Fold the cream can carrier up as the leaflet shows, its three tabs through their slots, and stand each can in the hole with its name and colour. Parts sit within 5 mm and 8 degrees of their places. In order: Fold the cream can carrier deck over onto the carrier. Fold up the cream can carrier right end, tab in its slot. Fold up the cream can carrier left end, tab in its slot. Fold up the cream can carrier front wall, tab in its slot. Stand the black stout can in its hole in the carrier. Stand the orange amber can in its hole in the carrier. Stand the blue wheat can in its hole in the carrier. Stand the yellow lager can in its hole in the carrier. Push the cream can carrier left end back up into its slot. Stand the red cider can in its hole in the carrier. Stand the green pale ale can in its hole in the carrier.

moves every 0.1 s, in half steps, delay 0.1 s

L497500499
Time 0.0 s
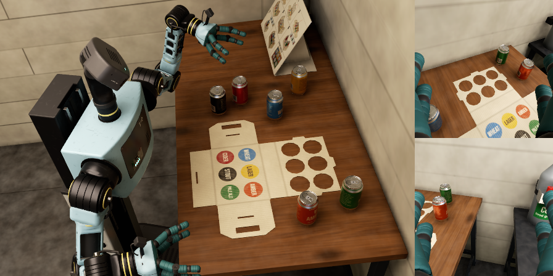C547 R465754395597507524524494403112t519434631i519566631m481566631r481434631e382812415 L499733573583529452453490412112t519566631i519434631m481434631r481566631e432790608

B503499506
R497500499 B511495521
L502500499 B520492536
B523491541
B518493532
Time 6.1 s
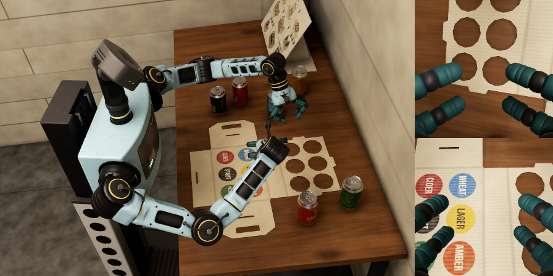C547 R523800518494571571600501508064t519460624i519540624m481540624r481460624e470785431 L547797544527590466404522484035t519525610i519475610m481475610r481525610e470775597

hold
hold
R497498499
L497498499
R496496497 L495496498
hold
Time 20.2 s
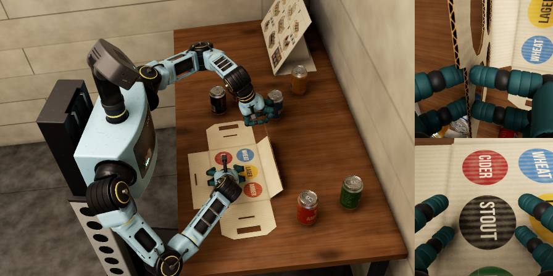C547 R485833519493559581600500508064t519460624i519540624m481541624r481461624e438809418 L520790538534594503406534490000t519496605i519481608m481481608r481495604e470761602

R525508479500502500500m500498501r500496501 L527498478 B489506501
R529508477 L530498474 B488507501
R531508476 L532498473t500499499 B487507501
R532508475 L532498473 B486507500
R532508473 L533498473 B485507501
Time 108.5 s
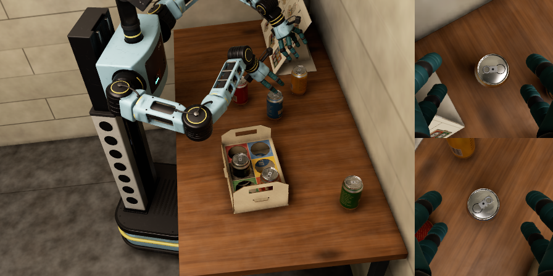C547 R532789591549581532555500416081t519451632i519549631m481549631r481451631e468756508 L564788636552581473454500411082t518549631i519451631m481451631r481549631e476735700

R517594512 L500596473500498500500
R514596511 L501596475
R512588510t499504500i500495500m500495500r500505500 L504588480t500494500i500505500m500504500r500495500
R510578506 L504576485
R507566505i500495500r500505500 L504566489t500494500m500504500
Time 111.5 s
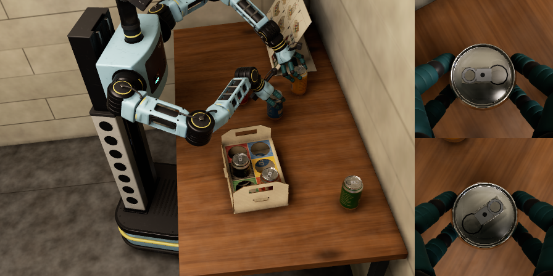C547 R537812594549581532555500416051t519467631i519535631m481534631r481467631e467767513 L565814631552581474455500411052t519533630i519465631m481465631r481532631e483742693

R517394458502488499500 L494446492499504498500
R526382439499482498500 L479424466499514498500
R533378426499478498500 L459414435499528498500
R533378417500476500500 L446416408500540500500
R532380411502476499500 L438420392500546500500e510472480
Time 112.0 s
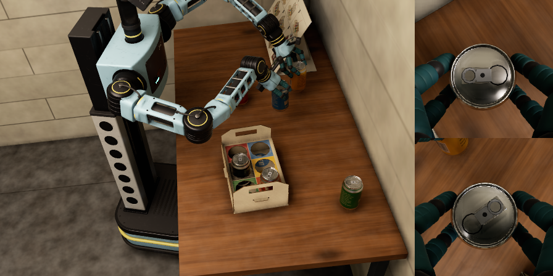C547 R542792585546581536563500422051t519467631i519535631m481534631r481467631e467759508 L562803625550581469448500415051t519533630i519465631m481465631r481532631e482739694

R517390403502474499500 L435426385500550500500e516472470
R497402393502472499500 L433426381500552500500e520474464
R466424385500472500500 L430428380500552500500e521476461
R439446380500472500500 L430428380500552500500e526478452
R420468381500474500500 L430428380498552501500e527480447
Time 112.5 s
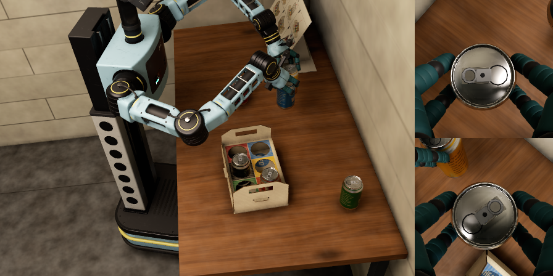C547 R543774565538581545576500435051t519467631i519535631m481534631r481467631e463752499 L550789602537581455423500437051t519533630i519465631m481465631r481532631e484734689

R408484385500474500500 L430428380498554501500e530484439
R403494387500476500500 L432428379498554501500e531486431
R401496393500476500500 L434432383498552501500e529488428
R412498407500478500500 L441440397497544499500e526488430
R428498426498482501500 L452450419497536499500e519490439
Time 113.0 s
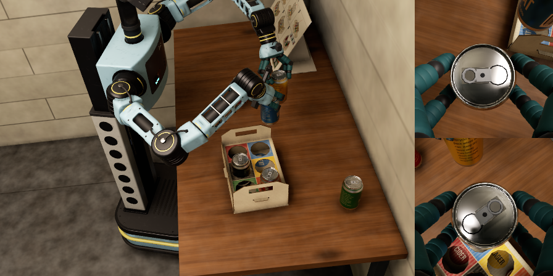C547 R526771543531580551585500448051t519467631i519535631m481534631r481467631e448753481 L537776578519581445405500468051t519533630i519465631m481465631r481532631e490730678

R453498454 L468466449
R473498477499494503500 L482482477499512498500
hold
hold
R496498502 L496496502
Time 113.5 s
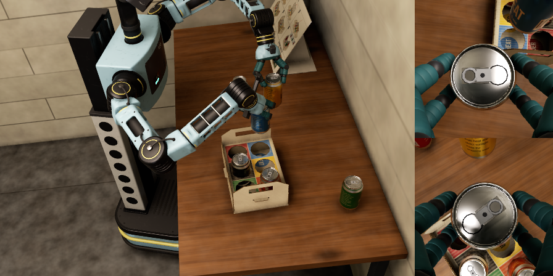C547 R518771535527581552589500454051t519467631i519535631m481534631r481467631e439754476 L533771570512581443402500480051t519533630i519465631m481465631r481532631e492728670

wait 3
R497496504 L497496504
L496496506
R495496504
hold
hold
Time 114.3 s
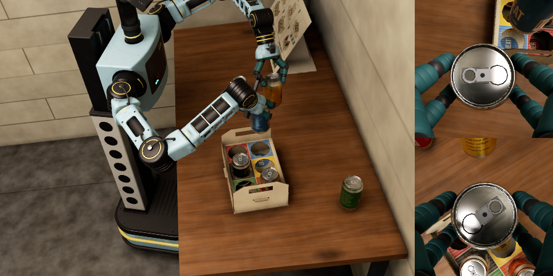C547 R518771535527581552589500454051t519467631i519535631m481534631r481467631e439754476 L532771570512581443402500480051t519533630i519465631m481465631r481532631e492728671

hold
R496518502498500501500t499529490i501452477m501452478r501546479 Lt499471491i501548479m501547479r501454479
R497542504496500502500
R497572504496502502500 Li501547479m501547479r501454479
R499592503496502502500 Li501547479m501547478r501454478
R496604502
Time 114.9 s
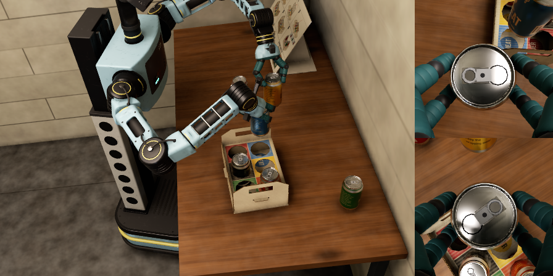C547 R518777536527582551589500453051t519467630i519534631m481534631r481467631e438756475 L532771570512581443402500480051t519533630i519465631m481465631r481532631e492728671

R496604502 Li501547479m501547478r501454478
R495594503i501452477m501453478r501546478 Li501547479m501547478r501454478
R494584501i501452477m501453478r501546478 Li501547479m501547478r501454478
R496578500i501452477m501453478r501546478 Li501547479m501547478r501454478
R496574502i501452478m501453479r501546479 Li501547479m501547478r501454478
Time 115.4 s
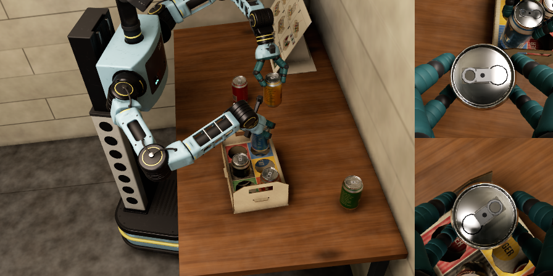C547 R518797536526582550588501453051t519467630i519534631m481534631r481467631e435763475 L532771570512581443402500480051t519533630i519465631m481465631r481532631e492728671

R496568502i501452478m501453479r501546479 Li501547479m501547478r501454478
R496560502i501452477m501453478r501546478 Li501547479m501547478r501454478
R496546500i501452477m501453478r501546478 Li501547479m501547478r501454478
R498536501t500523494i501462486m501462487r501537487 Li501547479m501547478r501454478
R496522502t500508499i500486498m500486498r500513498 Li501547479m501547478r501454478
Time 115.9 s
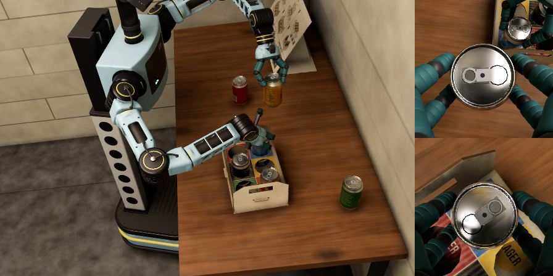C547 R518810536526582550588501453051t519467630i519534631m481534631r481467631e434767476 L532771570512581443402500480051t519533630i519465631m481465631r481532631e492728671

Rt500499500i500501500m500501500r500499500 Li501547479m501547478r501454478
Rt500497500i500503500m500503500r500497500 Li501547478m501547478r501454478
Rt500496500i500505500m500505500r500496500 Li501547478m501547478r501454478
Rt500495500i500504500m500505500r500495500 Li501547478m501547478r501454478
Rt499496500i500504500m500503500 Li501547479m501547478r501454478
